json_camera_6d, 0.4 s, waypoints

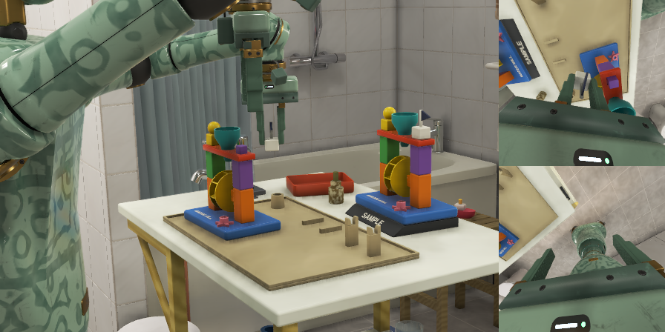R 4 -97 1137, 4 98 21, 6 21 -98, 110. L 44 -56 1608, 5 97 22, -100 5 3, 27. Base. Camera 485, -4 -98 -21
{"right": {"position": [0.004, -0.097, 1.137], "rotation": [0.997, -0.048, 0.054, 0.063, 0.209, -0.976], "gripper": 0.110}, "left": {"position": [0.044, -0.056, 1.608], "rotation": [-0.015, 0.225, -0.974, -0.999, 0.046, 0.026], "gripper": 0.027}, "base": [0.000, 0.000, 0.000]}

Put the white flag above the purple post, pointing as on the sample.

{"right": {"position": [0.004, -0.097, 1.137], "rotation": [0.997, -0.050, 0.054, 0.063, 0.209, -0.976], "gripper": 0.110}, "left": {"position": [-0.011, -0.095, 1.595], "rotation": [0.416, 0.183, -0.891, -0.909, 0.129, -0.397], "gripper": 0.000}, "base": [0.000, 0.000, 0.000]}
